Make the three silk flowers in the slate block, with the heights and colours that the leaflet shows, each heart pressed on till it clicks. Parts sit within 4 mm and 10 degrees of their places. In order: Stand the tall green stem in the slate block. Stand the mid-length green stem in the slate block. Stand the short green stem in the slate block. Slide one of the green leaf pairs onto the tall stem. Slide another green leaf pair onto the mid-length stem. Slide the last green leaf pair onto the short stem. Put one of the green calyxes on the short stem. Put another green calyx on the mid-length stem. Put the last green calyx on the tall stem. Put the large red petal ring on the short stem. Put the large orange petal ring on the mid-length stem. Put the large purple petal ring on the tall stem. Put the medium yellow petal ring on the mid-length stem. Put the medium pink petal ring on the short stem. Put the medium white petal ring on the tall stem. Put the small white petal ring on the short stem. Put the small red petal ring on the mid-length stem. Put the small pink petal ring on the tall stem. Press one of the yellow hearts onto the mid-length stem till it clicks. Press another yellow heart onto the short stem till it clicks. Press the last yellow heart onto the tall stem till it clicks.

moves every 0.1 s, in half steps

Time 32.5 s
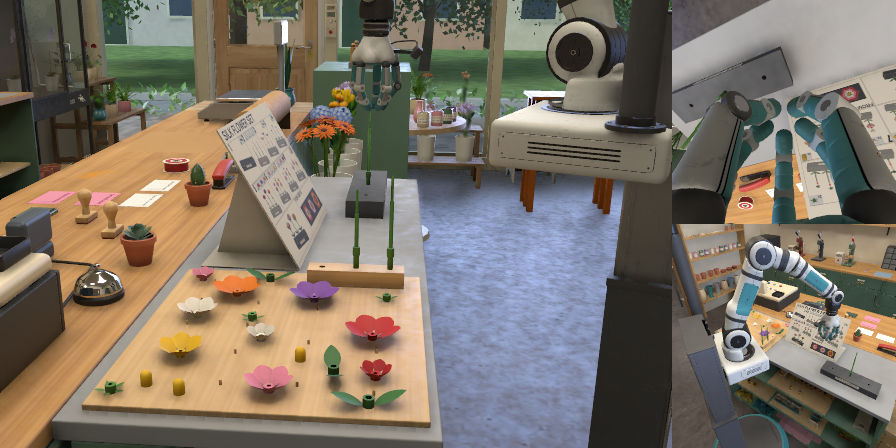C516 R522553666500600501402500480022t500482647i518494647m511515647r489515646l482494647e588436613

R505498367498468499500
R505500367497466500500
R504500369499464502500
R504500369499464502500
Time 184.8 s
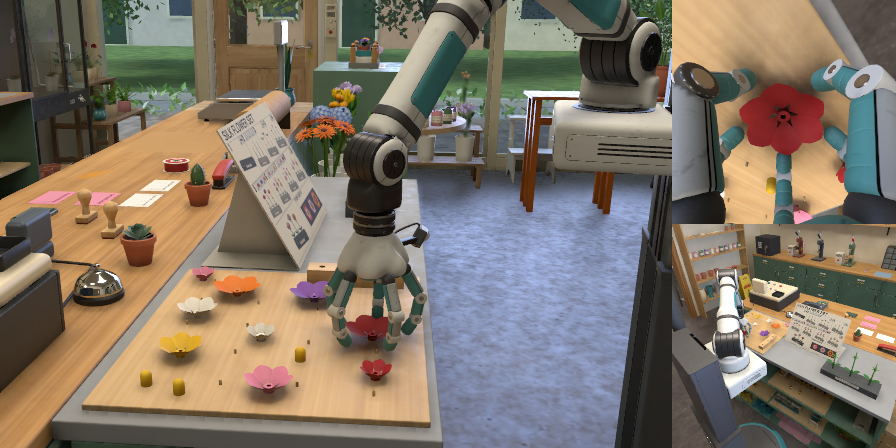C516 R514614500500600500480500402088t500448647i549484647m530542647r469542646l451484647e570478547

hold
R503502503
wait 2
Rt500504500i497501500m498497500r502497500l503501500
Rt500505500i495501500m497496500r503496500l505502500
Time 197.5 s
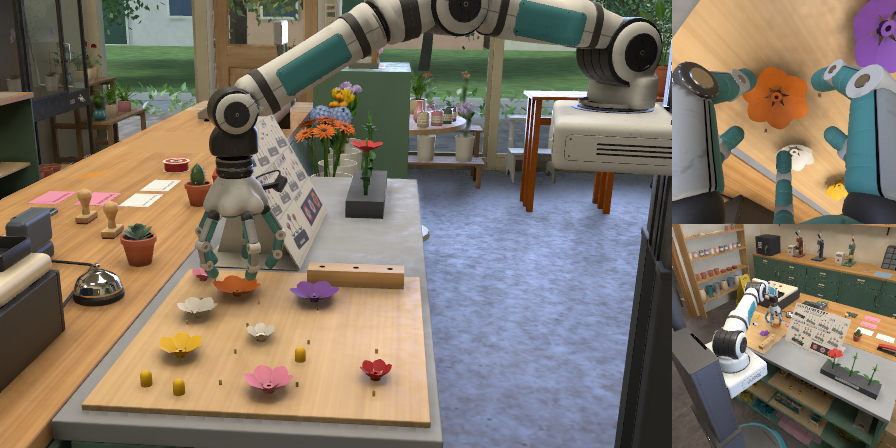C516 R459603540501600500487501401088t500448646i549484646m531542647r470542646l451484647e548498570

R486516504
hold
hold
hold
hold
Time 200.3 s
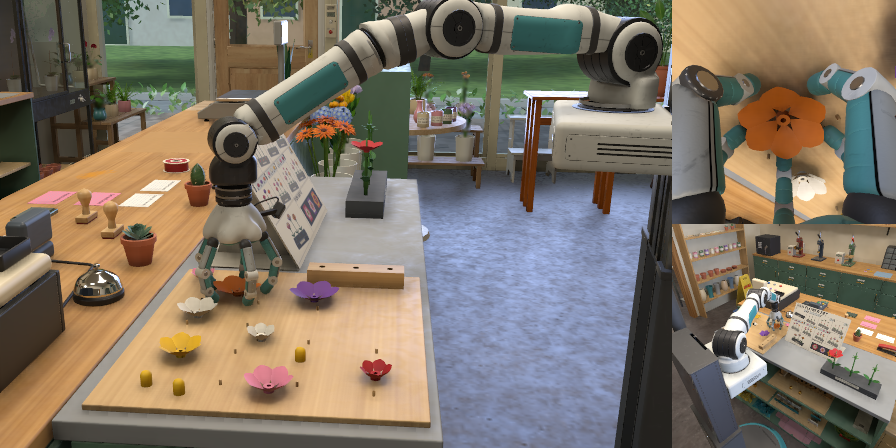C516 R459614542500600500487500401078t500454647i544485647m528539647r473537646l455485647e547508570

Ri497501500m497496500
Rt500503499i495502499m497495499r503496499l505502499
Rt500505499i493502499m496494499r504495499l507502499
R503496503t500501500i500501500m499499500r500500501l500500501
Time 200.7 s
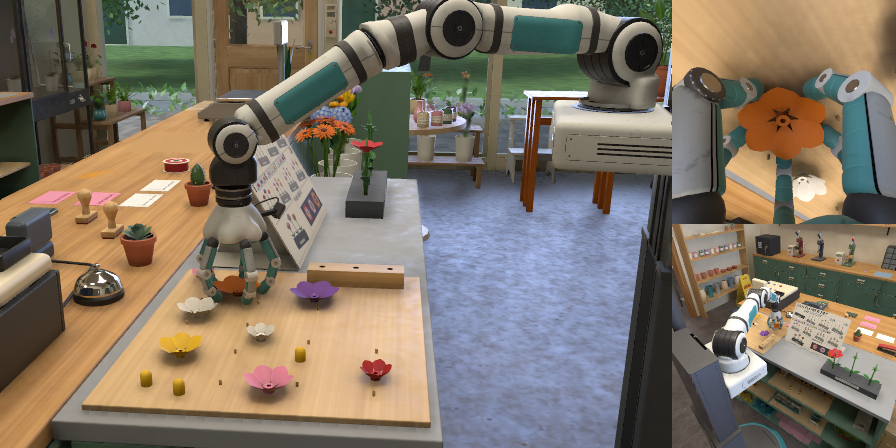C516 R459615542500600500487500401067t500459646i538487646m525534646r476533646l462488646e547508570

R503490503t500499501i502500501r499502501l498499501
R503484503i503499501
R504478501
R503472500
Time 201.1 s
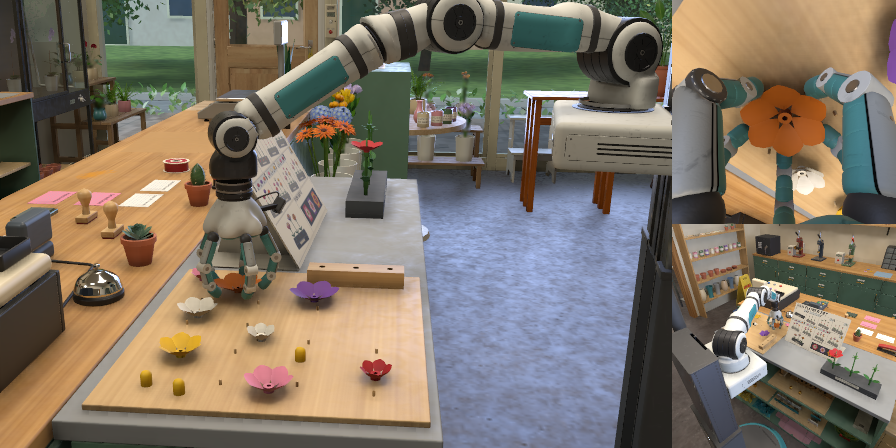C516 R459612542500600500487500401071t500457647i541487647m525535646r475535647l459486647e547505571

R503466500
R503468503
R503472503
R503480503
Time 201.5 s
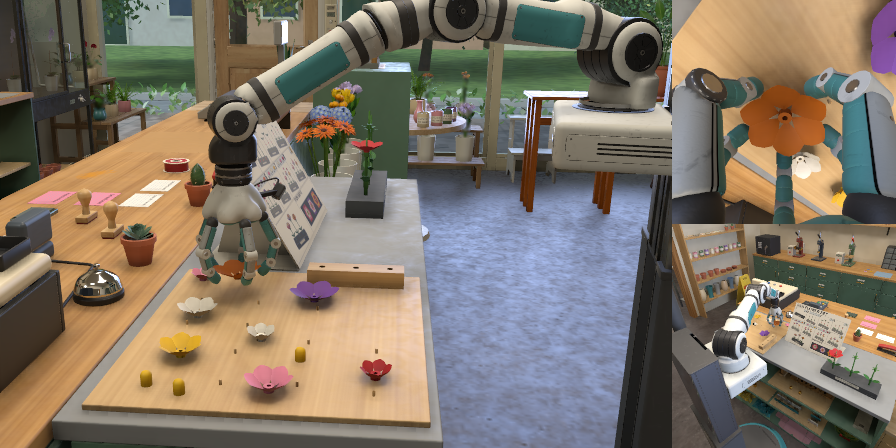C516 R459606542500600500487500401071t500457647i541487647m525535646r475535647l459486647e548501571

hold
hold
hold
R509476502500502500500
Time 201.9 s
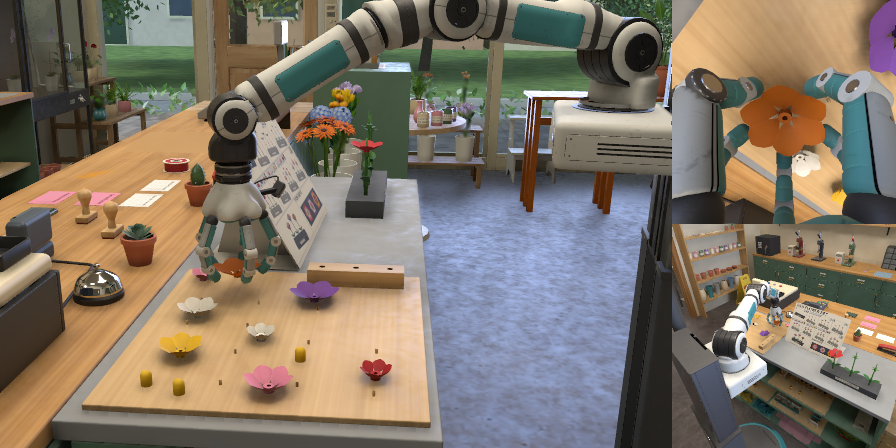C516 R459605542500600500487500401071t500457647i541487647m525535646r475535647l459486647e548500571

R519452505500504500500
R531422515500506500500
R544404528500510500500
R552396547500514500500
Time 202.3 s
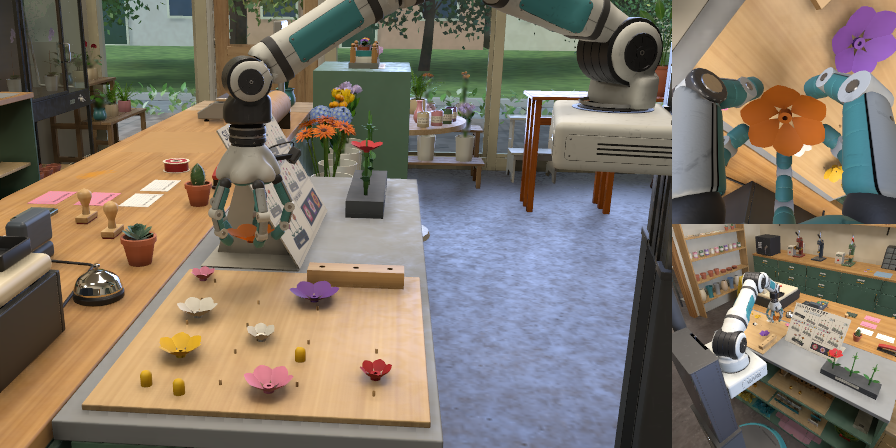C516 R466588546499600500481500402071t500457647i541487647m525535646r475535647l459486647e553483573

R558400562500518500500
R561410578501520498500
R562420589500520497500
R563432597500522497500
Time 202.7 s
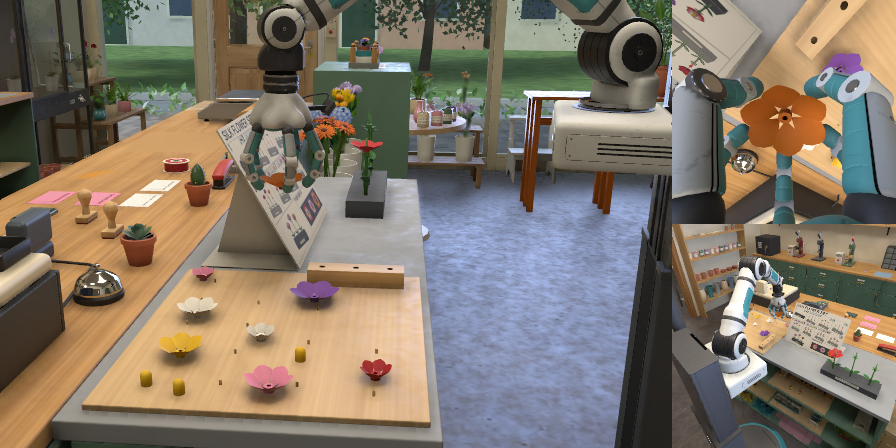C516 R478570563499600500466499406071t500457647i541487647m525535646r475535647l459486647e565460582

R562440605501524498500
R561448609501524498500
R560454610501526498500
R557460614501528498500
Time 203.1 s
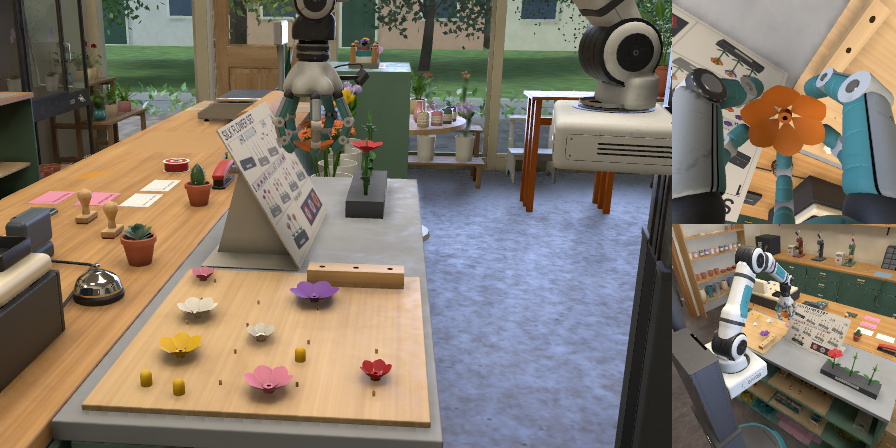C516 R491559586499600500449500414071t500457647i541487647m525535646r475535647l459486647e578447592

R557464616501528498500
R556470618501530498500
R555472619501530498500
R554476621501530498500
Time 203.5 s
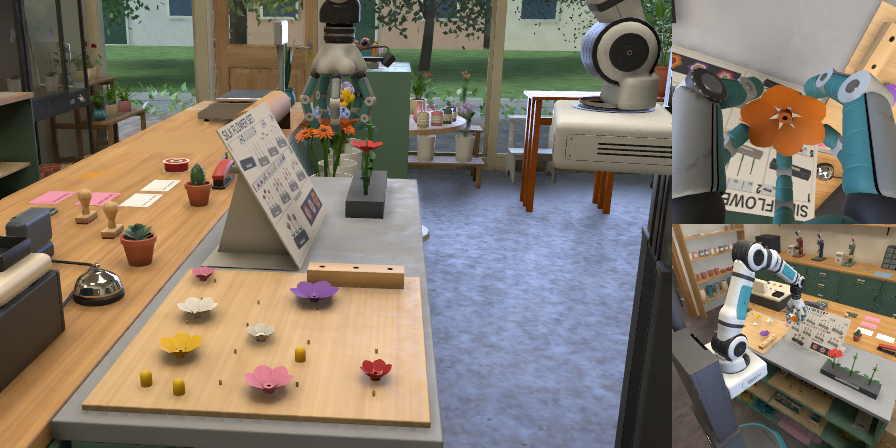C516 R502553611499600500432500427071t500457647i541487647m525535646r475535647l459486647e590440601

R551478621500530500500
R550482623500530500500
R550486623501530498500
R547488623501530498500
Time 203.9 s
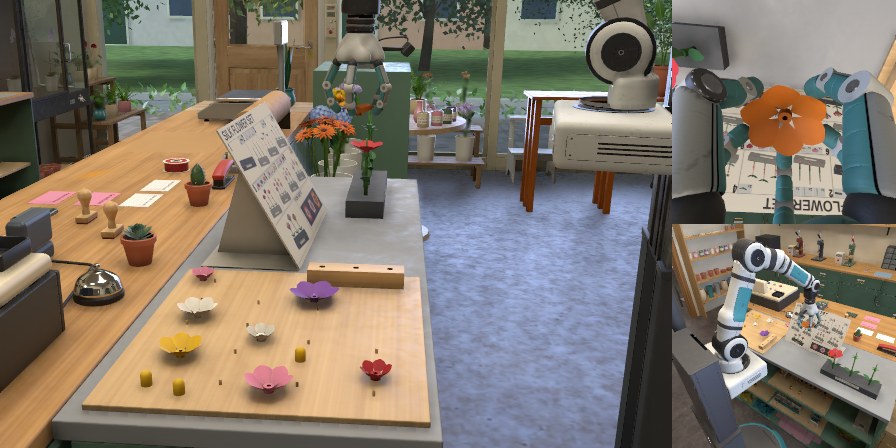C516 R512550634499600500419499442071t500457647i541487647m525535646r475535647l459486647e597437608

R546488625501530498500
R544490626501530498500
R543494625501530498500
R540496625503530500500
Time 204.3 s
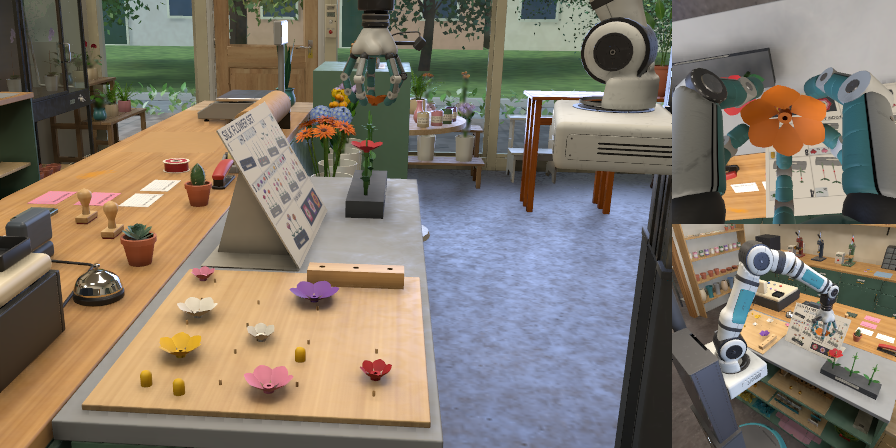C516 R522548665500600499406500465071t500457647i541487647m525535646r475535647l459486647e599438616

R537496626502528501500
R536500627500526500500
R533500627501526498500
R527502628503524500500
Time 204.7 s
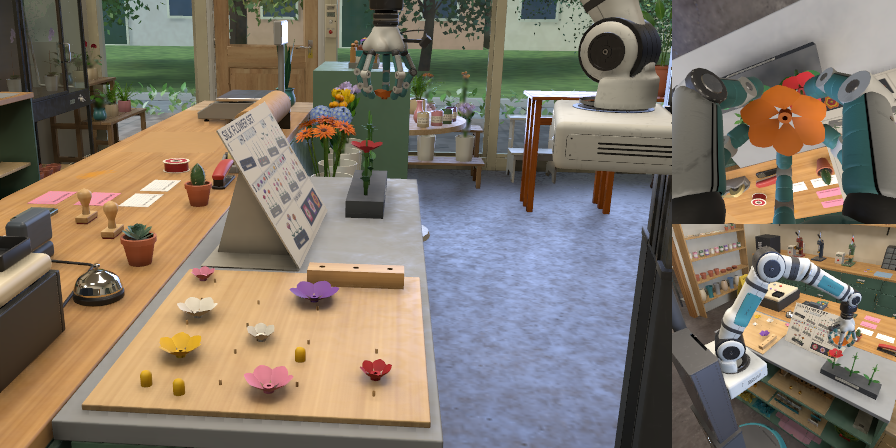C516 R529548692500600499401500484071t500457647i541487647m525535646r475535647l459486647e597442628

R525504628503524500500
R520508627502522501500
R512508628502520501500
R500510627501518498500
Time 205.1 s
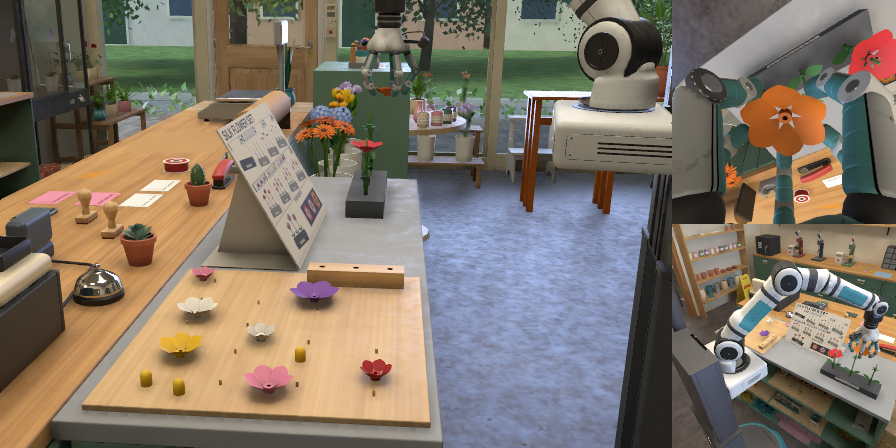C516 R532550721500600499400500500071t500457647i541487647m525535646r475535647l459486647e593452643

R488514622501516498500
R472516598502514501500
R459514572502510501500
R453508545503506500500
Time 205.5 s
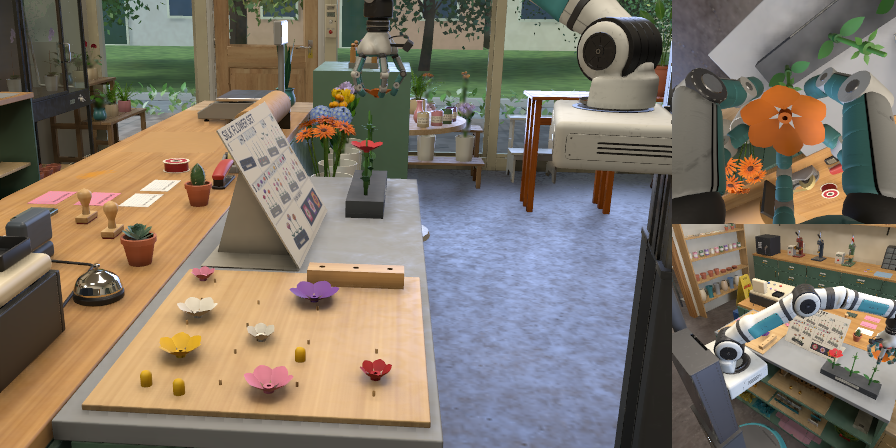C516 R525553741501600499400501509071t500457647i541487647m525535646r475535647l459486647e586472659

R457506522503504500500
R469502506503502503500
hold
hold
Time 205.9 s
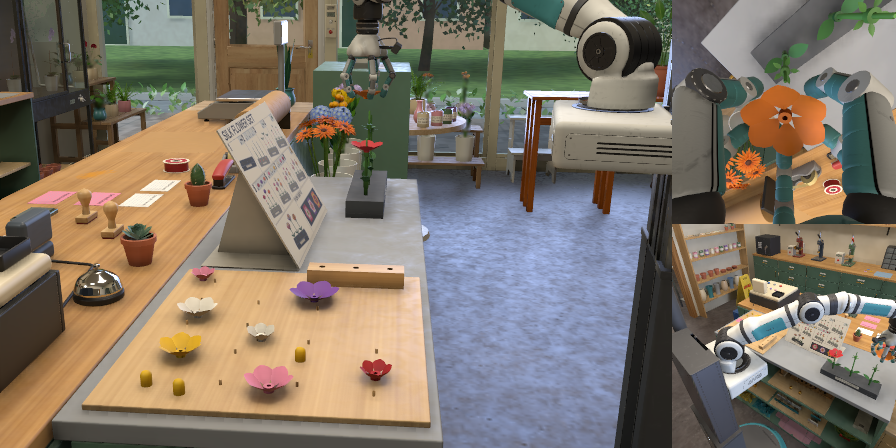C516 R520554743500600500401500511071t500457647i541487647m525535646r475535647l459486647e582482662

R503496497500500500500
hold
hold
R504502495
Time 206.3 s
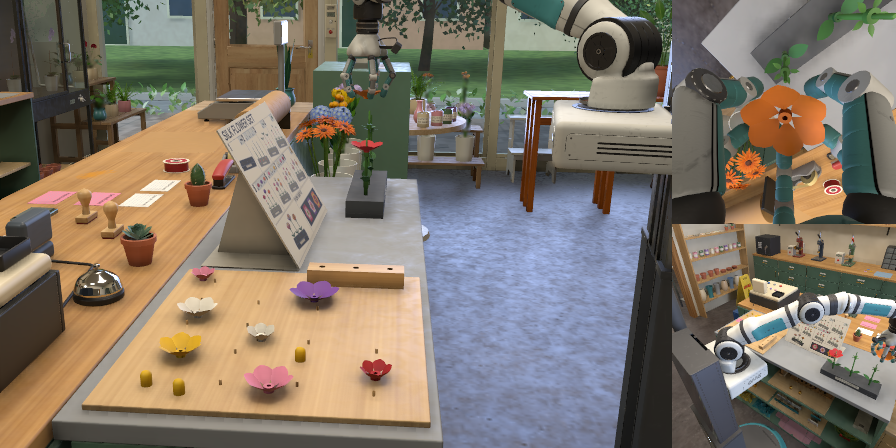C516 R520554743500600500401500511071t500457647i541487647m525535646r475535647l459486647e582482662

R510508490
R514514486
R514518486
R511522486
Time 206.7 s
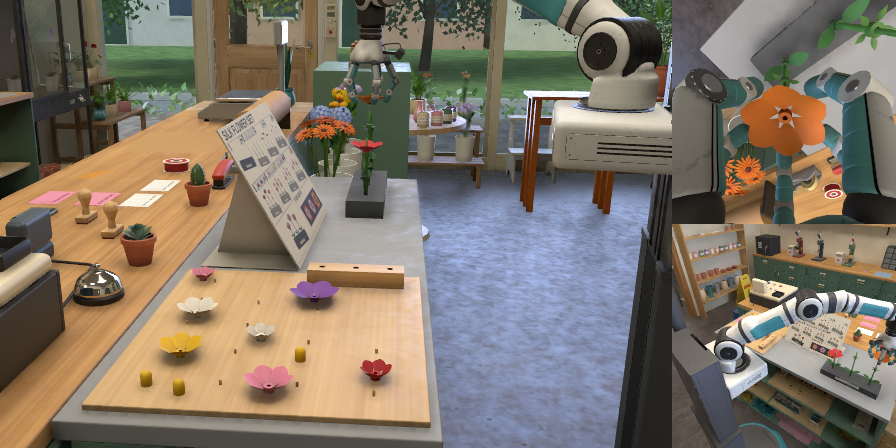C516 R522558741500600500401500511071t500457647i541487647m525535646r475535647l459486647e583478661

R510526488
R506526492
R504520495
R503514497
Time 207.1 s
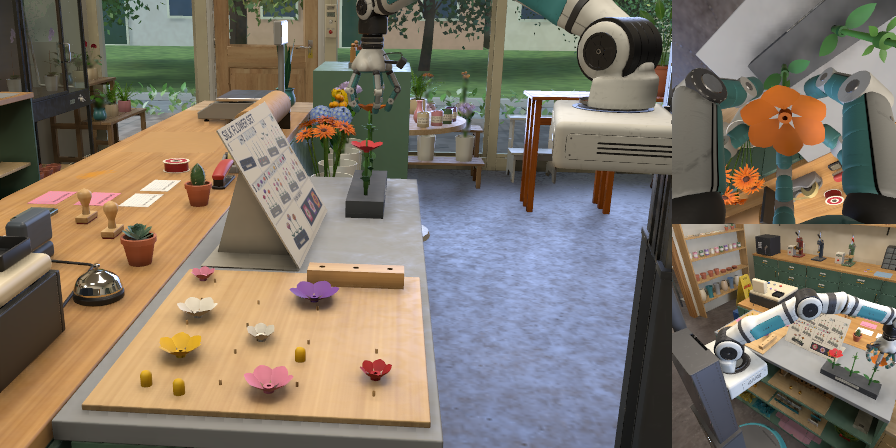C516 R523564740500600500401500511071t500457647i541487647m525535646r475535647l459486647e583477660

R503512497
R501514498
R501518498
R501522498
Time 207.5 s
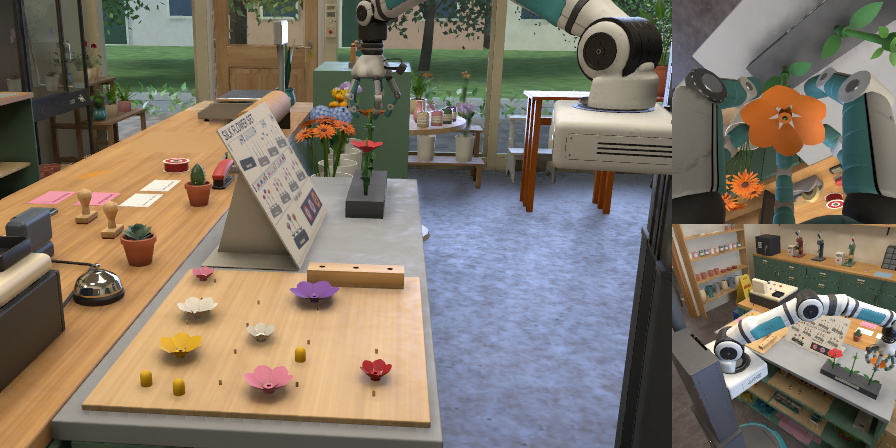C516 R523568740500600500401500511071t500457647i541487647m525535646r475535647l459486647e583478661

R503524497
R503522497
R501516498
R501510498
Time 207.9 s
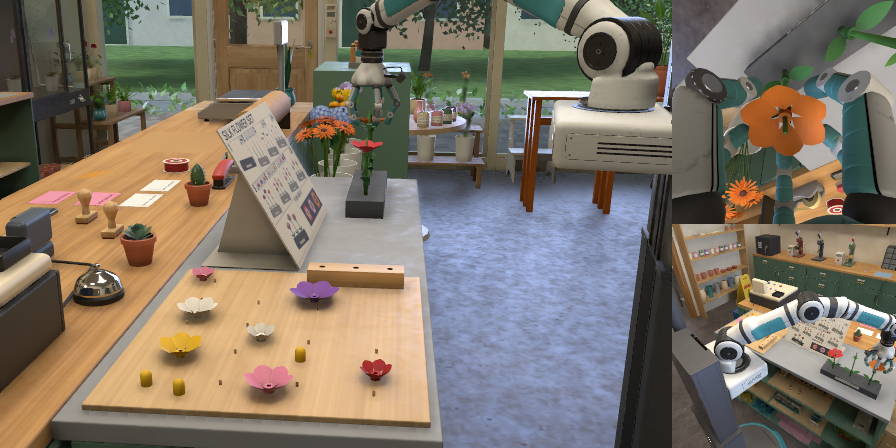C516 R523572740500600500401500511071t500457647i541487647m525535646r475535647l459486647e582480662

hold
hold
hold
hold
R501496496
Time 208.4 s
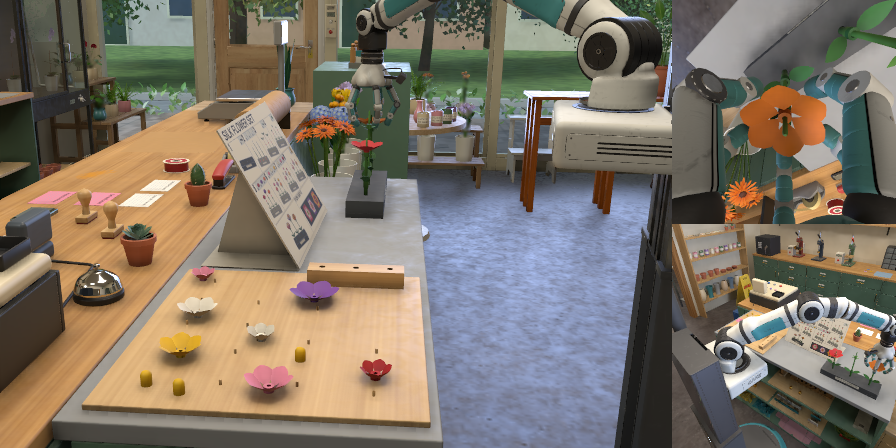C516 R523573740500600500401500511071t500457647i541487647m525535646r475535647l459486647e582481662

R501496493
hold
R502498494
R503498497
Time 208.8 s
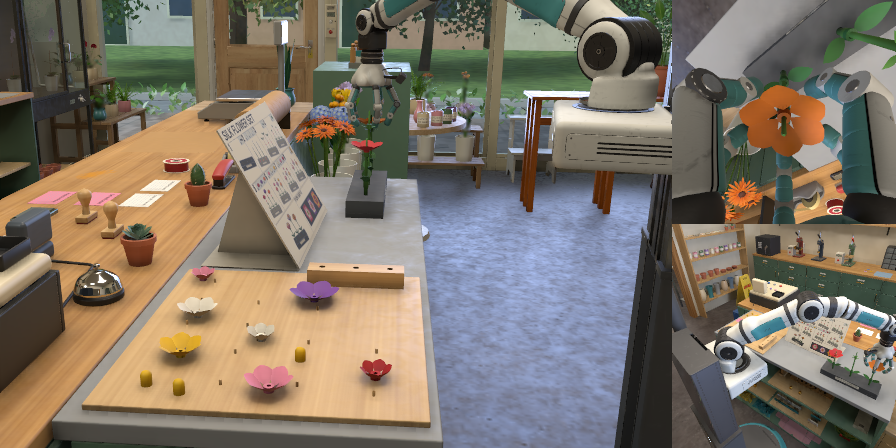C516 R523573739500600500401500511071t500457647i541487647m525535646r475535647l459486647e582480661

hold
hold
hold
Rt500496500i504499500m502503500r498503500l497499500
Rt500493500i507498500m504505500r496505500l494498500
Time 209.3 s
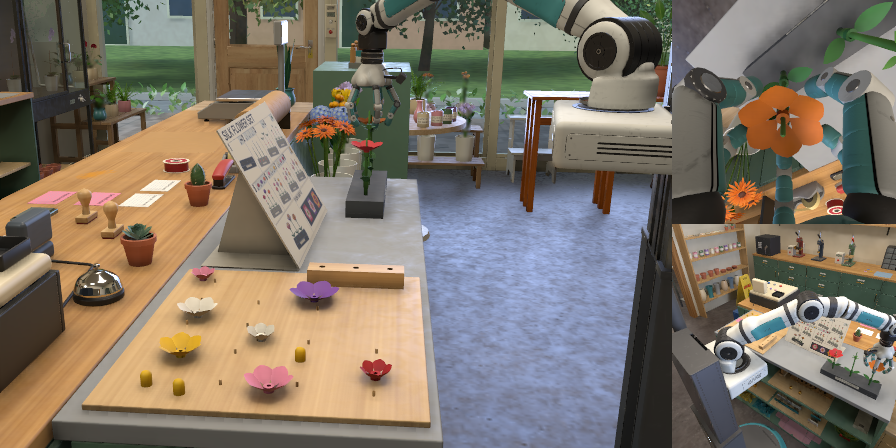C516 R523573739500600500401500511072t500456647i541486647m526536646r475536647l458486647e582480661

Rt500492500i508497500m505506500r495506500l492498500
Ri506498500r496505500
Rm502503500
hold
hold
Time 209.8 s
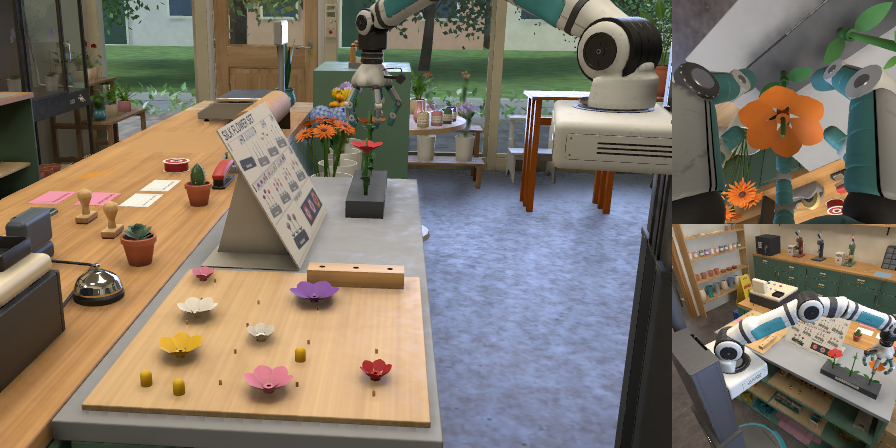C516 R523573739500600500401500511087t500448647i549484647m530542646r470542647l451484647e582480661

R503494497
R503476497
R503454497
R501432493
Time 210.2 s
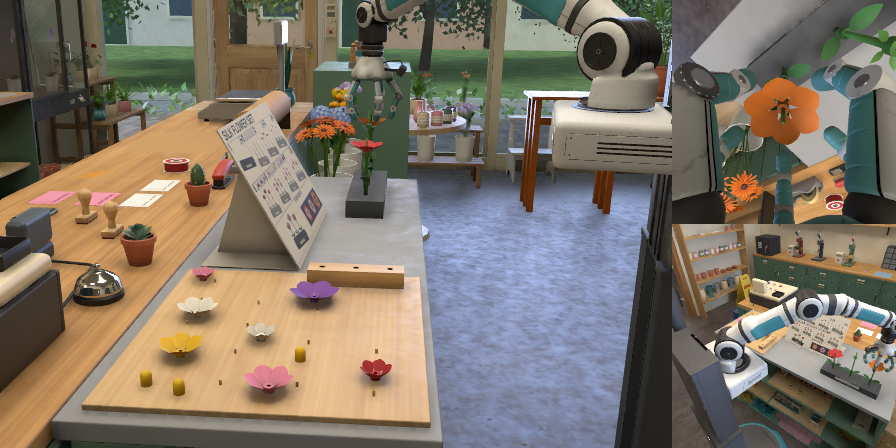C516 R523566739500600500401500511088t500448647i549484647m530542646r470542647l451484647e583478660

R500424482
R494428454500502500500
R489444422
R483462394500504500500
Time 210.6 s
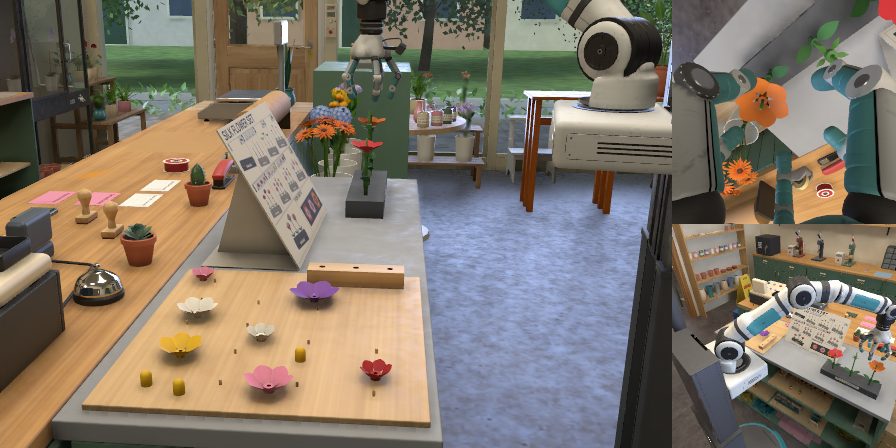C516 R521553727500600500401500512088t500448647i549484647m530542646r470542647l451484647e585466653

R482480377500504500500
R482494370500504500500
R481502368498506499500
R479508370498506499500
